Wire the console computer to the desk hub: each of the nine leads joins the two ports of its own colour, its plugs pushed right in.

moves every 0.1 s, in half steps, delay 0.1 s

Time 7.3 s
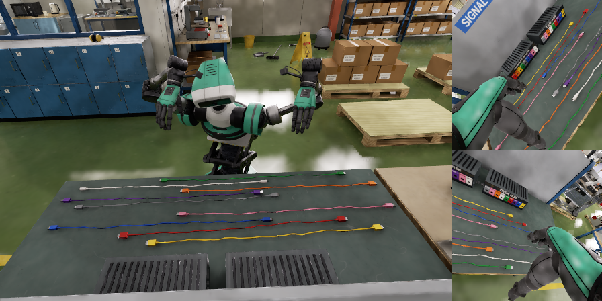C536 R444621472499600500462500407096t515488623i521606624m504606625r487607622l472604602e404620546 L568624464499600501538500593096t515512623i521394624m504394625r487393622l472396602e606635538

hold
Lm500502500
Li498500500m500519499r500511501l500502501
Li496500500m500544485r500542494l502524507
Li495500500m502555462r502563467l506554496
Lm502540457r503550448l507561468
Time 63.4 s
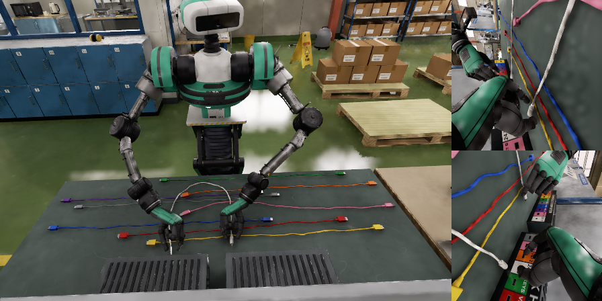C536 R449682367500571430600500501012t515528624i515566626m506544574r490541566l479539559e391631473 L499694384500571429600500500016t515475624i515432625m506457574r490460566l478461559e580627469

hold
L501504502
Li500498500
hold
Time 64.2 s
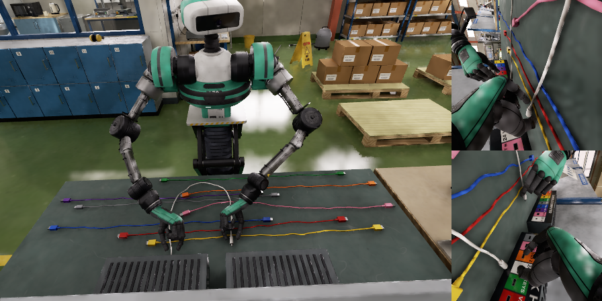C536 R449682367500571430600500501012t515528624i515566626m506544574r490541566l479539559e391631473 L499695384500570429600500500014t515474624i515433625m506457574r490460566l478461559e580627470

L502504499t500496500i500505500
L503506500t500496500i500505500
L503506500i501506500
Lt501496500i501506500
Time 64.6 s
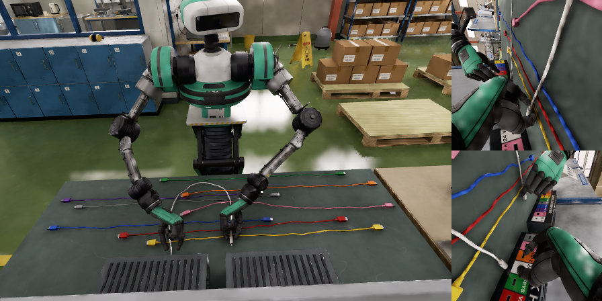C536 R449682367500571430600500501012t515528624i515566626m506544574r490541566l479539559e391631473 L498695384500570429600500500007t515469624i515436626m506457574r490460566l478461559e580627469

Lt500496500i501507499
Lt500496500i501509499
Lt500496500
Lt500496500i501508499
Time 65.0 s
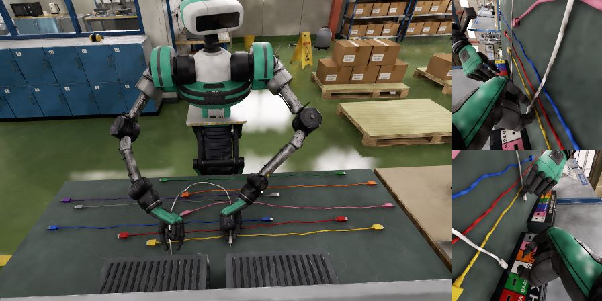C536 R449682367500571430600500501012t515528624i515566626m506544574r490541566l479539559e391631473 L498694384500570429600500500002t515465624i515440627m506457574r490460566l478461559e580627469

Lt501496498i502508497
Lt501490496i502514495m500500497r500499498l501500498
Lt502484494i504519492r500500497
Li503518493m500500497r500500497l501500497
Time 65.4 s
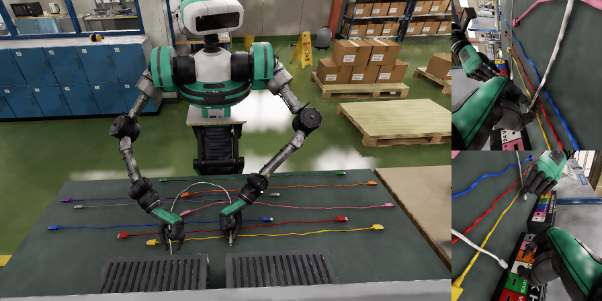C536 R449682367500571430600500501012t515528624i515566626m506544574r490541566l479539559e391631473 L498694384500570429600500500000t515464624i516441626m506456572r490460565l479461558e580627469

L505502503t501486495m500500497r500500497
L505486509t501487496i502516494m500500497r500500497l501500498
L502466506m500500497r500500497l500500498
L500448487t501490497i502512496m500500497r500500497l500500498
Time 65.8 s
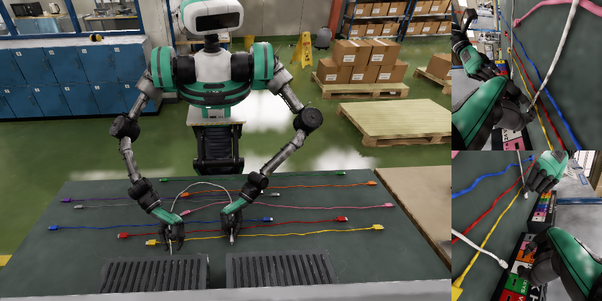C536 R449682367500571430600500501012t515528624i515566626m506544574r490541566l479539559e391631473 L499691385500571429600500500000t515464624i516442626m507456568r490460561l479461555e582626470

L502448465t501494499i501508498m500500497l500500498
L500466440i501507498m500500497r500499498l500499498
L499488430t501494498m500499498l500499499
L501504442500498500500t501493498m500499500r499498500
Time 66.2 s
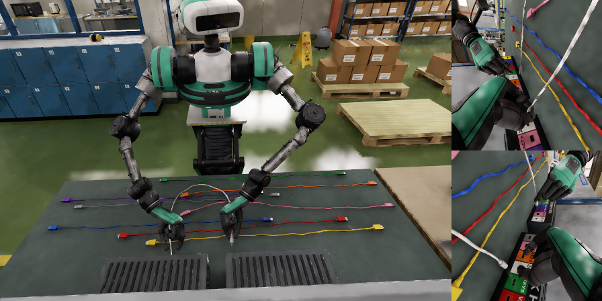C536 R449682367500571430600500501012t515528624i515566626m506544574r490541566l479539559e391631473 L499684376500571429600500500001t515465625i516442626m507456565r490460558l479460553e581621465

L502510462t501491497i501508497r499498500l500499500
L501508483m500500499r500499499l500499499
Lt501493498i501506498m500500499
Lm500501500r500499500l501500500
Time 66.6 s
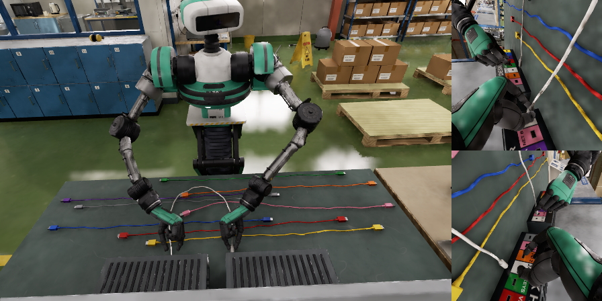C536 R449682367500571430600500501012t515528624i515566626m506544574r490541566l479539559e390631473 L499686369501571429600500501001t515464624i516442626m507455565r490458558l478459552e575617458

Lr500500501
L499500498t501492497i502509497
L499502490506500500500t501491497i502510497m500500499r500500499
L500502482507498499500m500499498l500500499
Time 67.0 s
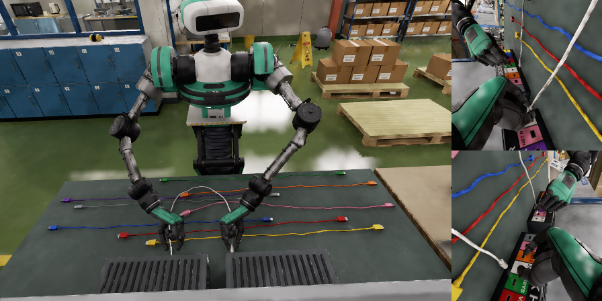C536 R449682367500571430600500501012t515528624i515566626m506544574r490541566l479539559e391631473 L499686369501572431600500501000t515464624i516442626m507456565r490458558l479459552e574616457

L500500482503498500500t501490497
L501500489t501491497r499499499
L501498492l500499499
L501500492r500499499
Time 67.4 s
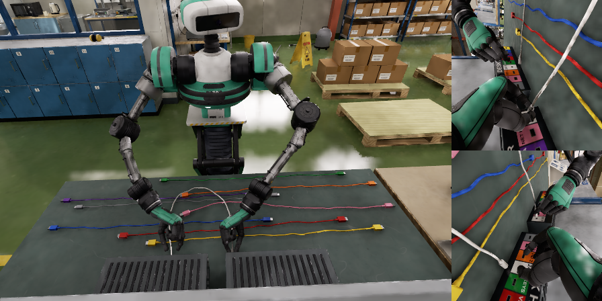C536 R449682367500571430600500501012t515528624i515566626m506544574r490541566l479539559e391631473 L499686366501573432600500502001t515464624i516442626m507455563r490457557l479459551e572614455

L501500492
L501500492
L504500492
L504500492t500490497i501511496
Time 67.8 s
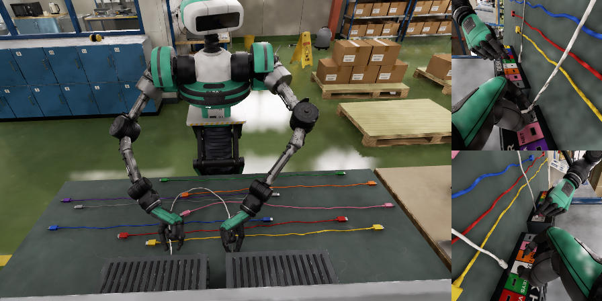C536 R449682367500571430600500501012t515528624i515566626m506544574r490541566l479539559e391631473 L499686364501573432600500501000t516464624i517442626m507455563r490457556l478458551e571615454

L502498493t500488496i501513495
Lt501486495i502515494
L502498493t501483494i503517494
L504500492t501481493i503518493
